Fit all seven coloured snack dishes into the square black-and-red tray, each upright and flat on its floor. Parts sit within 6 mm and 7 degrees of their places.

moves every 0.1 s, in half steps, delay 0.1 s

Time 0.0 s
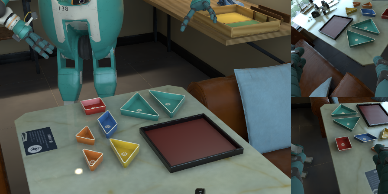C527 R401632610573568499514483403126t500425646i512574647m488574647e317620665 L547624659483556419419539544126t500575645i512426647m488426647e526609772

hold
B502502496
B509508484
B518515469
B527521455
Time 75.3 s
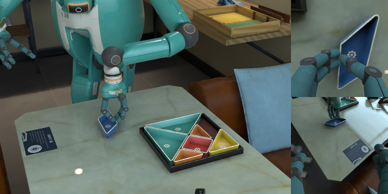C527 R382632588567568471476483404126t500425646i512574647m488574647e325620671 L464682567498600499407498463000t500508645i512494646m488494646e530620604

L502454499
L506440495
L520438490
L538446487
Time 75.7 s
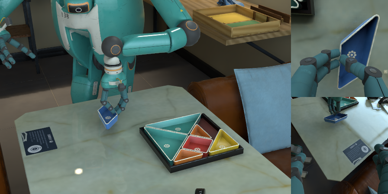C527 R382632588567568471476483404126t500425646i512574647m488574647e325620671 L465672566498600499407497463000t500508645i512494646m488494646e532617603

L560464480
L578484474
L593494470e555468529
L601498471
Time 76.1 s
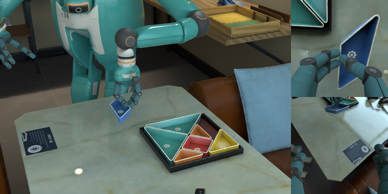C527 R382632588567568471476483404126t500425646i512574647m488574647e325620671 L482665560498600499407498463000t500508645i512494646m488494646e543608606

L603500474500498500500
L605500476
L603500480
L604500484
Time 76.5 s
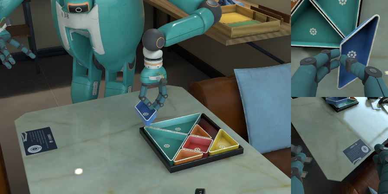C527 R382632588567568471476483404126t500425646i512574647m488574647e325620671 L502665556498600499407497462000t500508645i512494646m488494646e552601611

L602500488
L601500491e530472533
L601502494
L600506497
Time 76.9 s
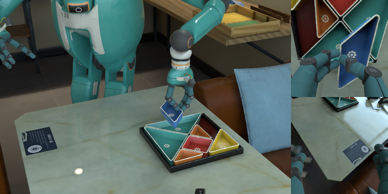C527 R382632588567568471476483404126t500425646i512574647m488574647e325619671 L526666553497600499407497462000t500508645i512494646m488494646e561592619

L598512501
L594514504
L578514506
L563514507
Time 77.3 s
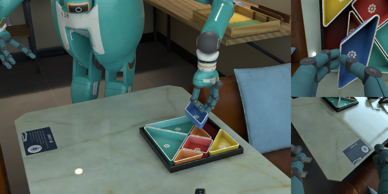C527 R382632588567568471476483404126t500425646i512574647m488574647e325619671 L544668553498600499407497462000t500508645i512494646m488494646e564589623

L544512505
L525510503
L511504502
hold
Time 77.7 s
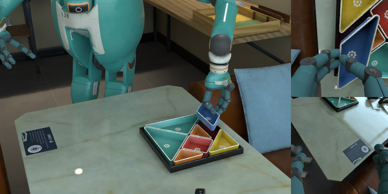C527 R382632588567568471476483404126t500425646i512574647m488574647e325619671 L552671554498600499407497462000t500508645i512494646m488494646e565589625

hold
hold
L498508501
L500516500
L500522500500498500500
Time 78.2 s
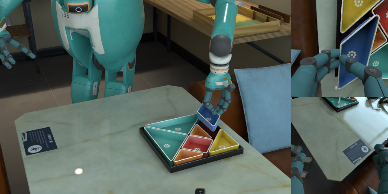C527 R382632588567568471476483404126t500425646i512574647m488574647e325619671 L553672554498600499407498462000t500508645i512494646m488494646e565589625

L499526498
L500528500
L500528500
L500524500
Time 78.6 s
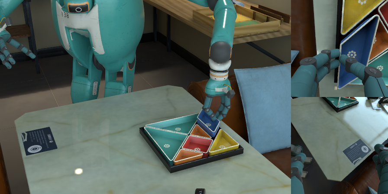C527 R382632588567568471476483404126t500425646i512574647m488574647e325619671 L552678554498600499408498462000t500508645i512494646m488494646e563594625

L500518500
L500514500
L500510500t500478487i500519490m500518491
Lt500492496i500507497m500506497
